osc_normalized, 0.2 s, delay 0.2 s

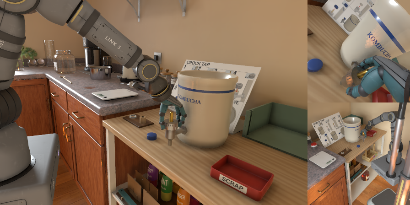R 528 16 951, -1 -1 -100, 98 17 -1, 49, tips 13 9 104, 20 70 105, 6 70 105. Base. Camera 257 -519 1203, 35 89 -28, 93 -35 3

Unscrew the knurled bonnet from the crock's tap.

[-0.005, 0.001, 0.000, -0.005, 0.008, -0.460, -0.20, 0.000, 0.000, 0.000, 0.000, 0.000, 0.000, 0.000, 0.000, 0.000, 0.000, 0.000, 0.000]
